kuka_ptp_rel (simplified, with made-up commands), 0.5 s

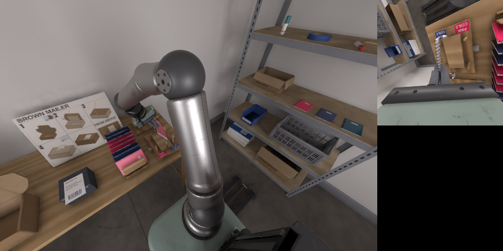R joints 19 21 31 109 -40 67 43, 492 -48 983, -4 -45 -89, 19 87 -45, 4. Torso joints 477. Base. Camera -4 102 1489, 55 -42 -72, -60 -80 0

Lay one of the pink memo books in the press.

PTP_REL {A1 0.46, A2 0.58, A3 -0.38, A4 0.65, A5 -4.70, A6 -1.15, A7 -7.44}
GRIP(0.0)
